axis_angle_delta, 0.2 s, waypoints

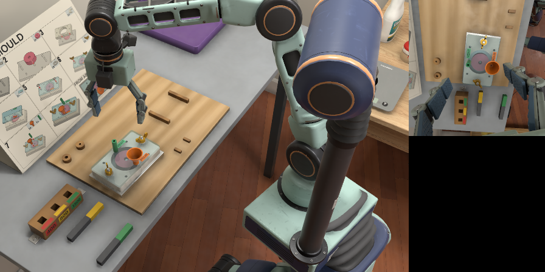R 427 271 203, 0 -1 -100, -84 -54 0, 100. Base. Camera -338 754 1124, 46 -47 -75, -71 -71 1

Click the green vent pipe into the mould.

done
